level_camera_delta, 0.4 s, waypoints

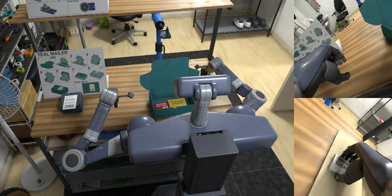R 369 1028 1212, 0 100 1, -4 -1 100, 47, tips 15 13 125, 21 75 125, 4 75 126, -13 74 122, -27 73 109. L -191 903 875, -2 99 17, 12 17 -98, 32, tips 15 -23 125, 22 -70 126, 3 -70 125, -13 -71 121, -28 -72 109. Base. Camera 1926, -2 71 71, 100 2 0

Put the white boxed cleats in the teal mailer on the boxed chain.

R500500500500500500482t501525496i500487498m500492498r500498499l500500500 L500500500500500500500t500501500i500499500m500500500r500500500l500500500 B500500500
